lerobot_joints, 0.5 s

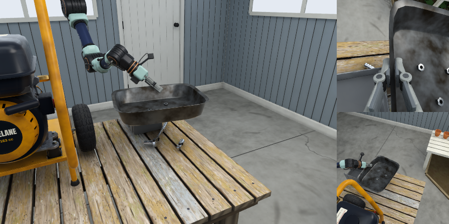R joints -11 34 79 36 -80 107, 593 248 209, 36 66 -66, 93 -17 34, 6. Torso joints 312. Base. Camera 1552 -153 563, -83 39 -41, 43 90 -1
{"j1.pos": -10.6, "j2.pos": 33.5, "j3.pos": 79.4, "j4.pos": 36.1, "j5.pos": -79.6, "j6.pos": 106.7, "grip.pos": 7, "t1.pos": 312.3, "forward.pos": 0.0, "left.pos": 0.0, "turn_left.pos": 0.0}

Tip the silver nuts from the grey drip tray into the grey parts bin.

{"j1.pos": -10.7, "j2.pos": 33.1, "j3.pos": 80.3, "j4.pos": 35.7, "j5.pos": -79.4, "j6.pos": 106.3, "grip.pos": 0, "t1.pos": 312.5, "forward.pos": 1.6, "left.pos": 0.6, "turn_left.pos": 0.0}
